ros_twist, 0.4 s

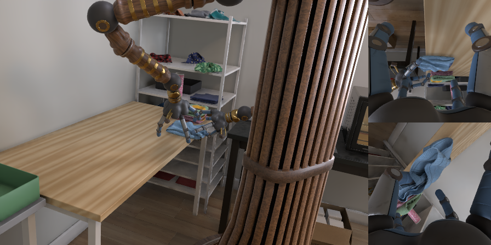R 567 -61 831, 72 53 -44, 36 26 90, 53, tips 0 -37 179, 146 0 158, 0 36 179, -146 0 157. L 441 155 900, 30 -40 -87, 21 91 -35, 195, tips 0 110 179, 110 0 179, 0 -110 179, -110 0 179. Base. Camera -821 1009 1427, 78 -54 -32, -55 -83 9

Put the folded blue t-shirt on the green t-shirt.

right_twist: {linear: {x: -0.004, y: -0.004, z: -0.010}, angular: {x: 0.00, y: 0.00, z: 0.00}}
right_gripper: {position: 0.040}
right_thumb: {thumb_x: 0.000, thumb_y: 0.015, thumb_z: 0.000}
right_index: {index_x: 0.000, index_y: 0.000, index_z: 0.000}
right_middle: {middle_x: 0.000, middle_y: -0.011, middle_z: 0.000}
right_ring: {ring_x: 0.000, ring_y: 0.000, ring_z: 0.000}
left_twist: {linear: {x: 0.000, y: 0.000, z: 0.000}, angular: {x: 0.00, y: 0.00, z: 0.00}}
left_gripper: {position: 0.195}
left_thumb: {thumb_x: 0.000, thumb_y: 0.000, thumb_z: 0.000}
left_index: {index_x: 0.000, index_y: 0.000, index_z: 0.000}
left_middle: {middle_x: 0.000, middle_y: 0.000, middle_z: 0.000}
left_ring: {ring_x: 0.000, ring_y: 0.000, ring_z: 0.000}
cmd_vel: {linear: {x: 0.000, y: 0.000}, angular: {z: 0.000}}
